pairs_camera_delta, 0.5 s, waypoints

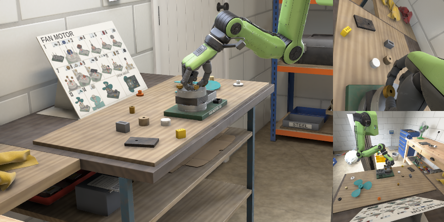R 87 -67 1564, -5 88 47, -91 15 -38, 6, tips 12 32 107, 23 62 109, 7 44 69, -10 41 62. Base. Camera 491, -4 -96 -29

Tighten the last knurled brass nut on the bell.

position x=-1 y=+1 z=+0 rotation rx=+0.1 ry=+0.1 rz=+0.0 grip=+4 thumb thumb_x=+7 thumb_y=-4 thumb_z=-1 index index_x=-5 index_y=+3 index_z=-1 middle middle_x=+0 middle_y=+0 middle_z=-1 ring ring_x=+0 ring_y=+0 ring_z=+0 | base forward=+0 left=+0 turn_left=+0.0
